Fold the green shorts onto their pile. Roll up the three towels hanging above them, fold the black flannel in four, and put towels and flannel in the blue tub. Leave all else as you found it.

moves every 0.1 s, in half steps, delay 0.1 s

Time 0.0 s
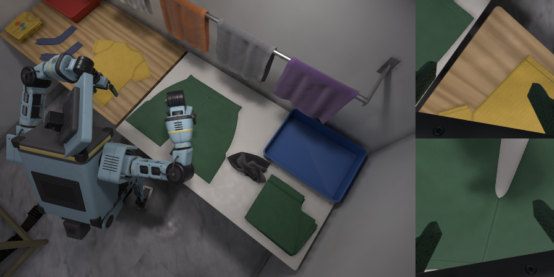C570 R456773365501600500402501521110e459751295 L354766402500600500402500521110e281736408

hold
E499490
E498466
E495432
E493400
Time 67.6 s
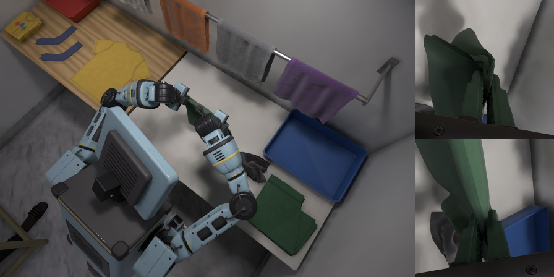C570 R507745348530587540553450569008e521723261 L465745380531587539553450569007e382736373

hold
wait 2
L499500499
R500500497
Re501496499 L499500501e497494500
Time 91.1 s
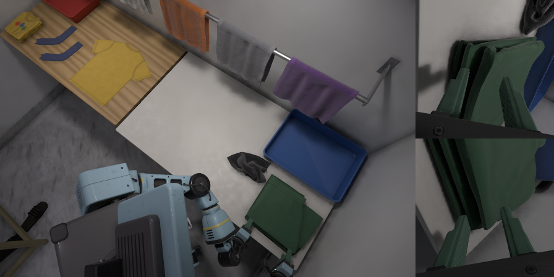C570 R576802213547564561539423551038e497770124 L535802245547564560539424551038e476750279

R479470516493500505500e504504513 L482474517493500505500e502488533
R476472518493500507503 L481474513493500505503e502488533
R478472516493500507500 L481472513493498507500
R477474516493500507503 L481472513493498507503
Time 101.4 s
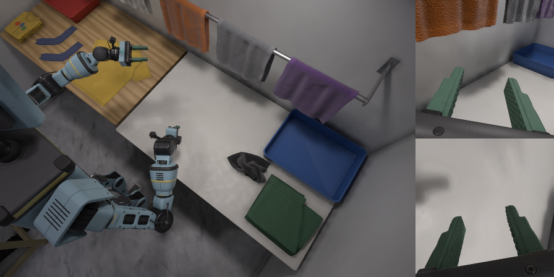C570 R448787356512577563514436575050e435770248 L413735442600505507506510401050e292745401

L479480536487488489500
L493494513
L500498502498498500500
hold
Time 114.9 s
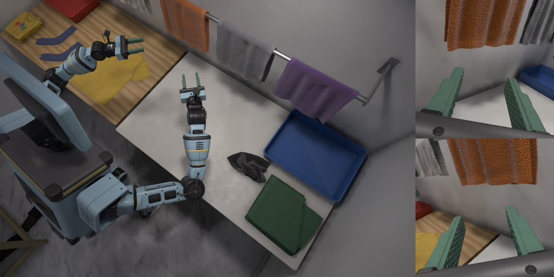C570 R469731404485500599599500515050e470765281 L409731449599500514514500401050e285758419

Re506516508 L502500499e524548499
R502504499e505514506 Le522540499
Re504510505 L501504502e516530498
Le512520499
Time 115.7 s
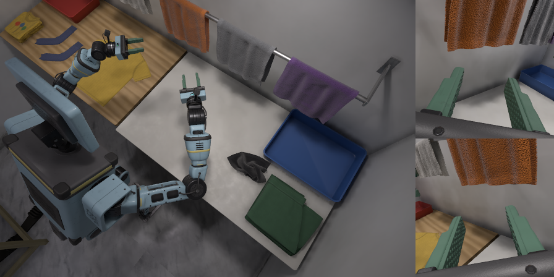C570 R469731404486500599599500514058e472769283 L409731449599500514514500401051e291770420

R514502542499492498525 L540506517500508500533
R517502552498490501500 L550510523500510500500
R517502552498490501519 L550508523500512500520
R517498550500490500500 L548504521500512500500
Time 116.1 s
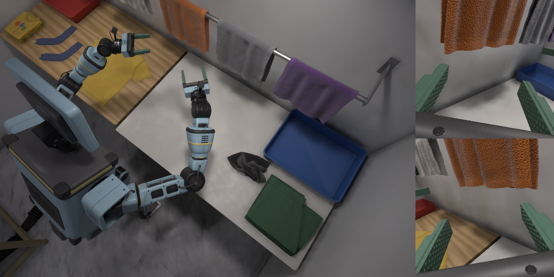C570 R472731413480501598598500520090e470768291 L417732453600500508508500400091e299769420

R516500548500490500500 L547506523498510501500
R515500544500492500500 L542506523498506501500
R516500538500494500500 L535504524500504500500
R516500535500496500500 L530502523500504500500
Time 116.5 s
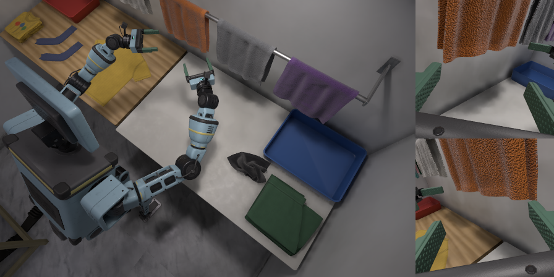C570 R476731423473500596596500527100e465765304 L427733457600501501501499400100e313767418

R516500535500496500500 L530502523500504500500
R517502537500496500500 L531504524500504500500
R515502534 L530504523500504500500
R508500521500498500500 L518502514
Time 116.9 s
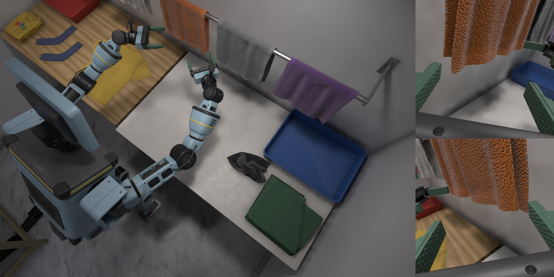C570 R479731430469500595595500531100e460758314 L434733462600500498498500400100e323762417

hold
L500500500
hold
hold
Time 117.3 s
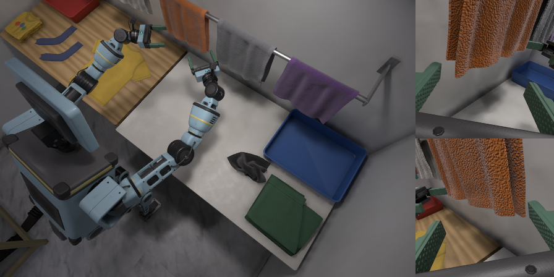C570 R480730432469500595595500531100e458755318 L435733463600500497497500400100e327760416

hold
hold
L498502501
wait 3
R497500502 L507500500
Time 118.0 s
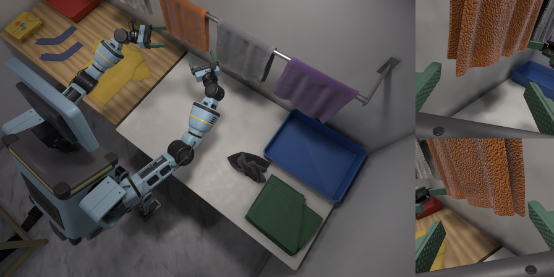C570 R480731432469500595595500531100e458755318 L435734464600500497497500400100e327760416

R494500505 L513500498
R493502508 L515500496
R493502508 L513500498
R490500507 L514500495
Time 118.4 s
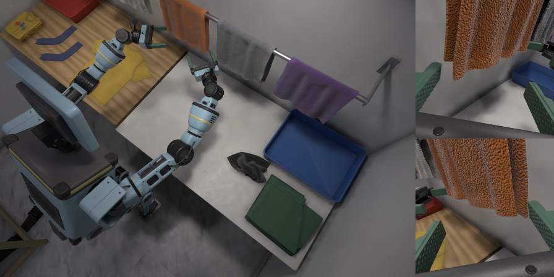C570 R479731433469500595595500531100e457755319 L438734463600500497497500400100e330759415

R488498507 L513500490
R487500510 L513502490
R487500510 L513502490500502500500
R489500508500494500500 L511500492500508500500
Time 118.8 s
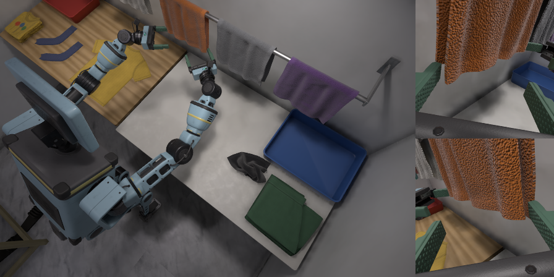C570 R476731435469500595595500531100e456755320 L440734461600500497497500400100e331759414

R489500506500488500500 L508498491500512500500
R489500506500484500500 L508498491500516500500
R488500504500484500500 L507500490500516500500
R483498498500484500500 L504498485499516498500
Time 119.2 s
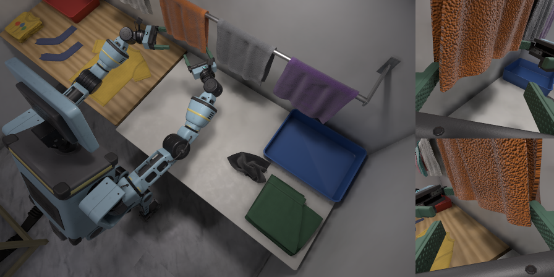C570 R474731436459500591591500541100e452747325 L443733459599500486486500401100e337752412

R482498493500486500500 L498498481500514500500
R484498492500488500500 L497498480500512500500
R481498492500488500500 L496496481500512500500
R480498490499488498500 L497498482500512500500
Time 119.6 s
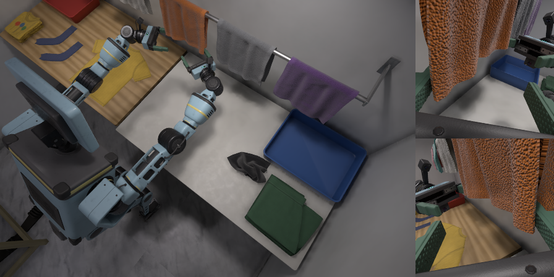C570 R470730435451500587587500549100e450742327 L442733456597500478478500403100e339750411

R482500489499488498500e487470510 L498498481500512500500
R488500494500492500500e489472508
R493500498e494488505
L498500501
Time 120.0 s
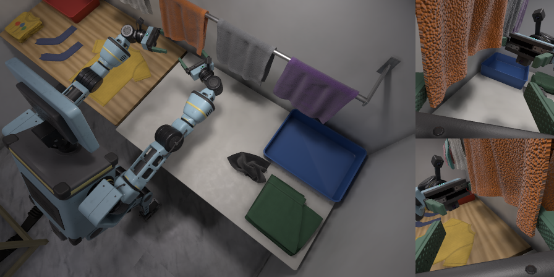C570 R467730433446500584584500554100e448737329 L442733453596500471471500404100e340747411

hold
L500500500
hold
hold
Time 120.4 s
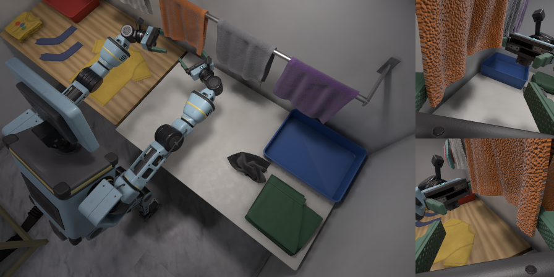C570 R467730433445500584584500555100e447737329 L442733453596500471471500404100e340748411

hold
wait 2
R502498499500500500488e496488501 L497498500500500500488
R505496496500500500476e497484500 L494496499500500500476
R505492496e512518489 L492496499
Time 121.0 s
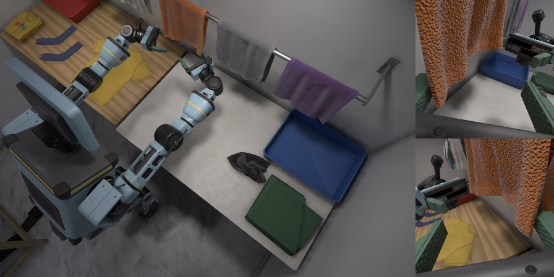C570 R468730433446500584584500554089e447736329 L441732453596500471471500404086e340748411

R502494493500502500483e533562480 L493496498500500500486
R501498492e530560477 L494498499
R498498491500500500488 L494496499500500500488
R498496491 L492496499
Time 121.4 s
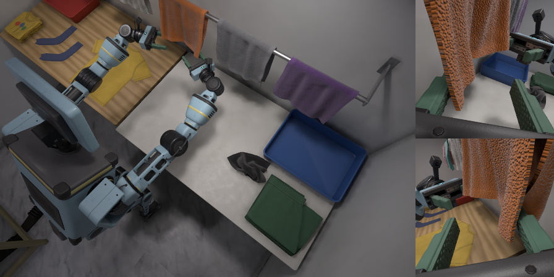C570 R468729432446500584584500554057e451744326 L440732452596500471471500404057e338750412

R500494493500500500488 L492492499500498500488
R500494493 L493496498
R501496492500502500488 L493496498500500500488
R502496493 L494494499
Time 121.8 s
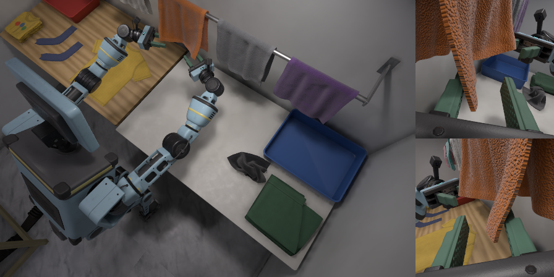C570 R468727430446501584584500554033e454747324 L438731452596500472472500404034e335753413

R502496493500500500488 L494494499500500500487
R500494493 L492494499
R500496493500500500497 L492496499500498500500
R501498494500500500492
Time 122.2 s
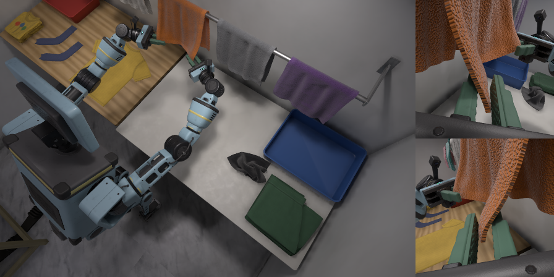C570 R468727429447501585585500553013e455749322 L437729452596500472472500404016e334754414

hold
R500500500500500500509
R498500501500500500495 L500500500500500500492
L500500500500500500492
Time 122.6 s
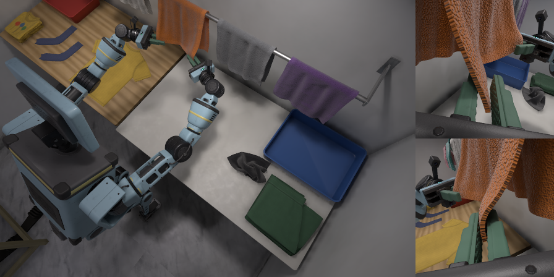C570 R468726428447501585585500553015e456750321 L436729452596500473473499404016e333755414

R500500500500500500494 L500500500500500500494
hold
hold
hold
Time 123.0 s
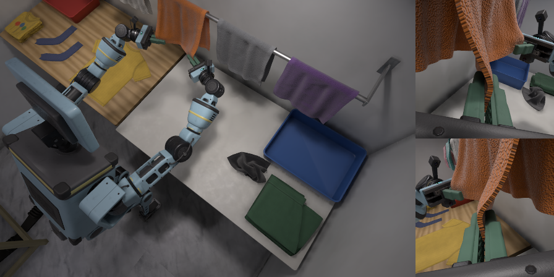C570 R468727428447501585585500553004e456750321 L436729452596500473473499404004e333755414

hold
hold
hold
hold
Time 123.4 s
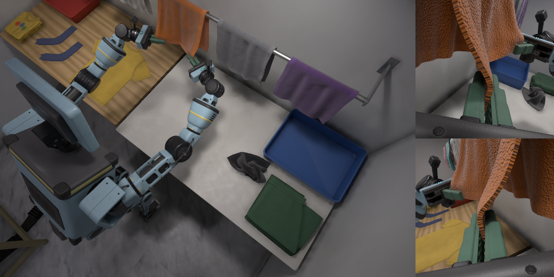C570 R468727428447501585585500553004e456750321 L436729452596500473473499404004e333755414

hold
hold
hold
hold
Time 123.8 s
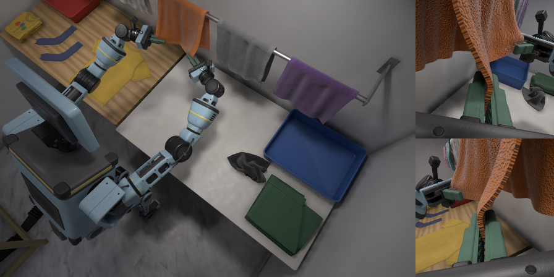C570 R468726428447501585585500553004e456750321 L436729452596500473473500404004e333755414

hold
hold
hold
hold
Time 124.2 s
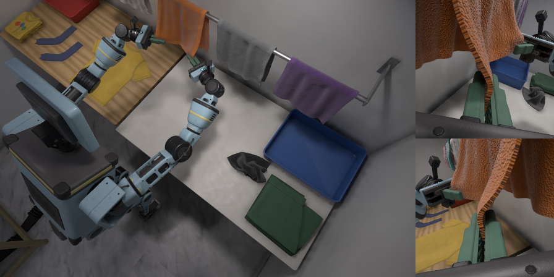C570 R468726428447501585585500553004e456750321 L436729452596500473473499404004e333755414

hold
hold
hold
hold
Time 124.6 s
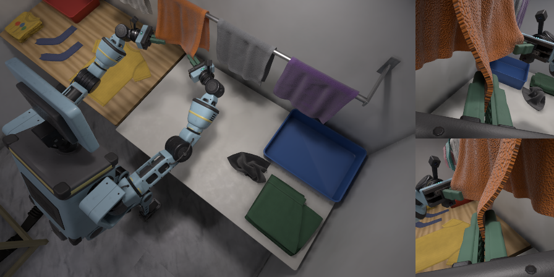C570 R468727428447501585585500553004e456750321 L436729452596500473473499404004e333755414

hold
hold
hold
hold
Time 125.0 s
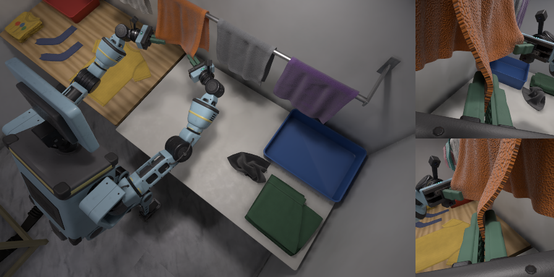C570 R468727428447501585585500553004e456750321 L436729452596500473473499404004e333755414

hold
hold
hold
hold
